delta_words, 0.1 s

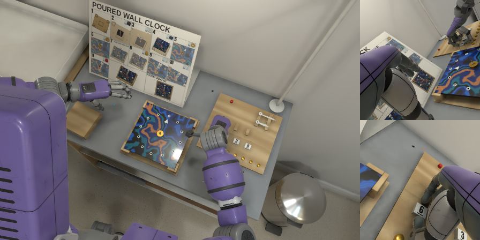R 136 1027 376, -1 100 -2, 42 2 91, 15, tips 17 26 106, 17 68 108, 7 43 74, -10 40 66. L -222 894 441, 36 93 12, -88 37 -29, 96, tips 15 9 124, 21 -102 125, 4 -102 125, -12 -103 122. Base. Camera 1033, 0 92 38, 100 0 0

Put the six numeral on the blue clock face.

R right 0 close 3t500503500i500497500m500500499r500500500 Lt500500500i500500500m500500500r500500500 B500500500
